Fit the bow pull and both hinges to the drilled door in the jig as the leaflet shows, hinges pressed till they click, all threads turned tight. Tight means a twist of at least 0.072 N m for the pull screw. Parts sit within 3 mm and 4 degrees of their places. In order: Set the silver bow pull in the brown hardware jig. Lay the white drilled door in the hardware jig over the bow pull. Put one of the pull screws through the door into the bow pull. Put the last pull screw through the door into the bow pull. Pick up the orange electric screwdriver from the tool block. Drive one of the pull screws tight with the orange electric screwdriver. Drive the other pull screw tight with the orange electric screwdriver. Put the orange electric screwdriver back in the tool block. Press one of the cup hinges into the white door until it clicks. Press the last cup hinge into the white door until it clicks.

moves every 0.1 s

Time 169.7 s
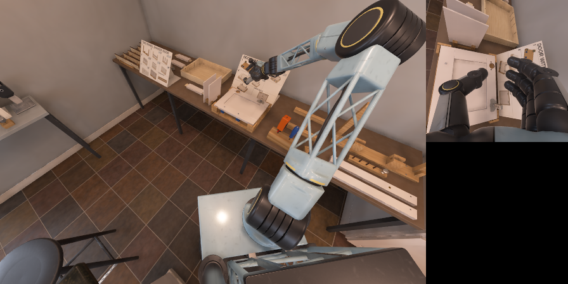C556 R562654491470564571561456566038t500468676i530529678m500529678r470529678e592542350 E492556

R509494495492498507500e481493503
R509493493491499506500
R509492492491499505500
R510490492491499504500
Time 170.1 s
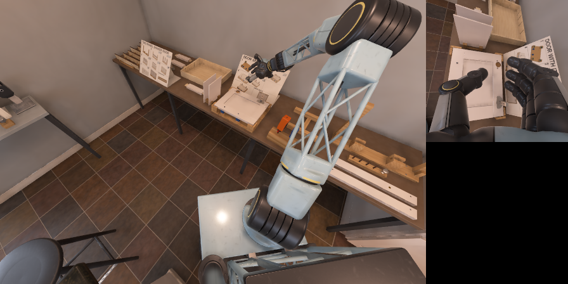C556 R566651488461569561563472572038t500468676i530529678m500529678r470529678e585539350 E492556

R511490491490500504500
R511489490490501503500e483494501
R510489489491501502500e483494501
R510489489491501501500e485495501
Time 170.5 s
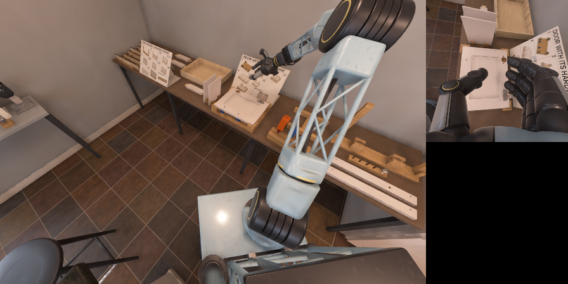C556 R570647485458574553564483575038t500468676i530529678m500529678r470529678e579536351 E492556

R511490490491501501500e488497501
R510490490492501501500e490497500
R508490490493501501500e491497500
R507491492494501500500
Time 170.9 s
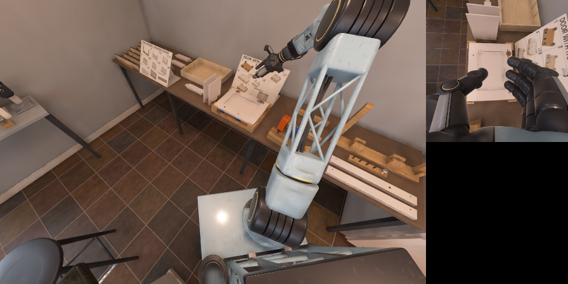C556 R574643479457579544566494575038t500468676i530529678m500529678r470529678e575535351 E492556

R507493493494502500500
R505495494495501500500
R504495496497501500500
R502497497498500500500
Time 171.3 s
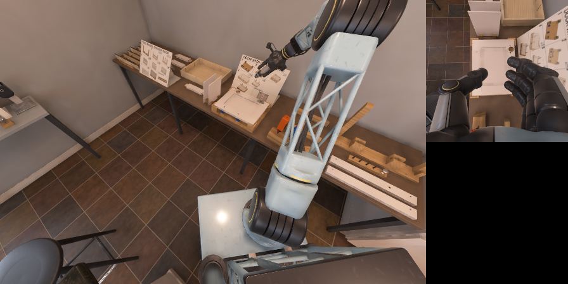C556 R577640477458581540568499574038t500468676i530529678m500529678r470529678e573534350 E492556

hold
hold
R500500500
hold
hold
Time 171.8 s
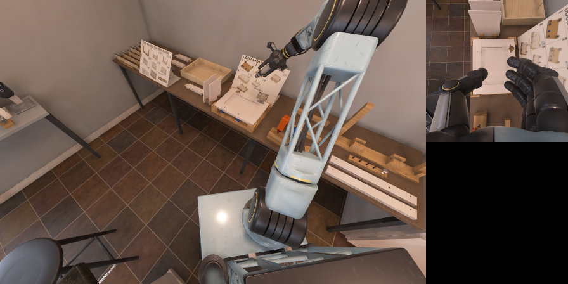C556 R577640476458582539567500574038t500468676i530529678m500529678r470529678e573534350 E492556

B501500502
B504500508
B510500516
B515500526
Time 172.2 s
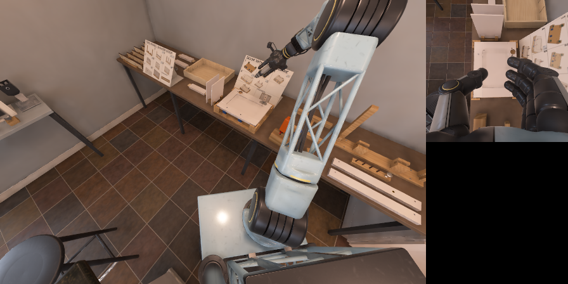C556 R577640477457582539567500574038t500468676i530529678m500529678r470529678e574534349 E492556

R498501501 B520501535
R497500500 B524501543
B529501549
B533502556
